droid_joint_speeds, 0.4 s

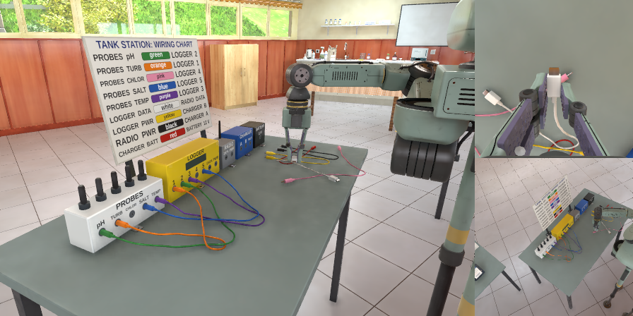R joints 94 107 -77 123 113 -91 -76, 559 -176 103, -2 3 -100, 95 30 -1, 16. Torso joints 618. Base. Camera 275 750 436, 44 -83 -34, -89 -47 0

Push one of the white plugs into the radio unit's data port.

[-0.50, 0.02, -0.15, -0.38, -0.08, 0.05, 1.70, 1.00, 0.001, 0.000, 0.000, 0.000]
